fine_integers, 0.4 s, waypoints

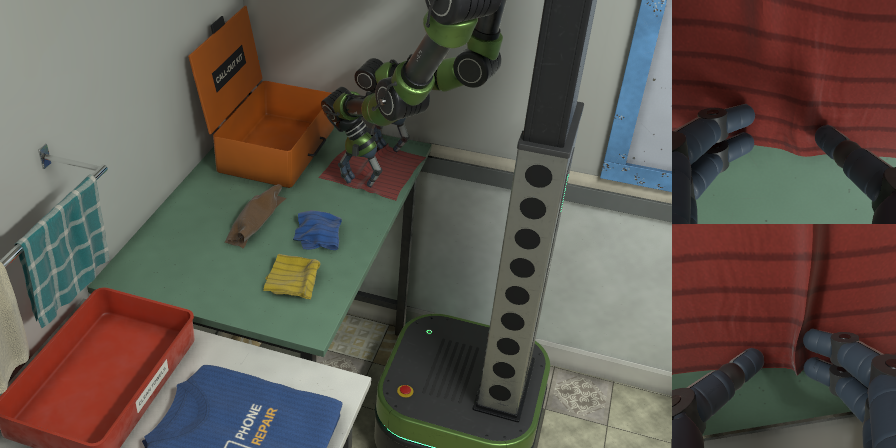R 364 -296 18, 2 -4 -100, 99 -10 3, 29, tips 0 -23 145, 12 23 147, -12 22 147. L 386 -88 21, 1 0 -100, -99 11 -1, 44, tips 0 32 145, 12 -29 147, -12 -29 147. Base. Camera -241 1843 1401, 27 -75 -60, -94 -35 1
36389,-29624,1823,23019,20767,-127,2851,0,-2344,14544,1151,2251,14684,-1152,2184,14675,38576,-8842,2137,-20895,23435,-126,4391,0,3165,14540,1152,-2940,14689,-1152,-2932,14683,0,0,0

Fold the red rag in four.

36257,-29621,1562,23008,20758,-101,3220,0,-2722,14682,1152,2253,14691,-1151,2247,14686,38727,-8949,1593,-20882,23444,-128,4346,0,3120,14537,1151,-2983,14682,-1151,-2975,14676,-2,-9,-2
